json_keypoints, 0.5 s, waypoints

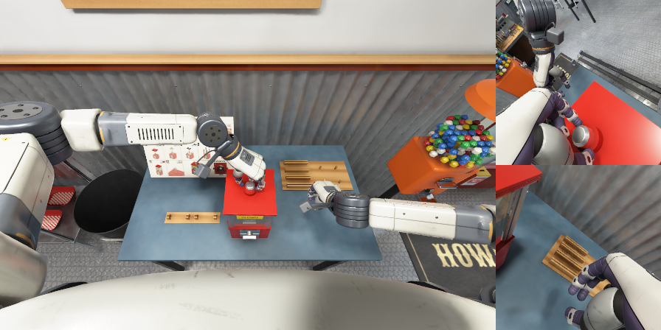R 399 -230 222, 0 1 -100, 100 0 0, 15, tips 15 32 124, 23 62 126, 6 62 126, -10 40 66, -21 39 60. L 411 -6 325, 0 1 -100, 30 96 1, 20, tips 15 -22 124, 15 -72 125, 6 -43 74, -10 -40 66, -22 -40 59. Base. Head 0 56. Camera 121 1 865, 56 0 -83, 0 -100 0
{"right": {"points": [399.5, -230.1, 342.0, 381.4, -229.5, 222.1, 416.7, -229.5, 221.9], "thumb": [14.8, 31.9, 124.4], "index": [23.5, 62.2, 125.6], "middle": [5.9, 62.2, 125.7], "ring": [-9.8, 40.4, 66.2], "little": [-20.9, 39.1, 59.8]}, "left": {"points": [410.7, -7.2, 444.7, 416.5, 13.2, 324.9, 404.6, -25.3, 324.5], "thumb": [15.3, -22.2, 124.0], "index": [15.1, -71.8, 125.4], "middle": [6.2, -43.2, 73.9], "ring": [-9.8, -40.2, 65.8], "little": [-21.8, -39.6, 59.1]}, "base": [0.0, 0.0, 0.000], "head": [-0.002, 0.977]}

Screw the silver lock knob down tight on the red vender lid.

{"right": {"points": [400.3, -230.7, 341.6, 382.8, -229.8, 221.6, 417.7, -229.8, 221.6], "thumb": [14.5, 32.7, 124.5], "middle": [6.3, 61.7, 125.2], "ring": [-9.8, 40.4, 65.9], "little": [-20.6, 39.1, 60.0]}, "left": {"points": [410.4, -8.1, 444.7, 401.1, 10.0, 324.7, 419.9, -26.1, 324.7], "thumb": [15.1, -22.0, 124.0], "index": [15.1, -70.6, 125.3], "middle": [6.1, -43.3, 74.2], "ring": [-9.8, -40.2, 65.3], "little": [-20.8, -38.6, 60.1]}, "base": [0.0, -0.3, 0.000], "head": [-0.003, 0.977]}
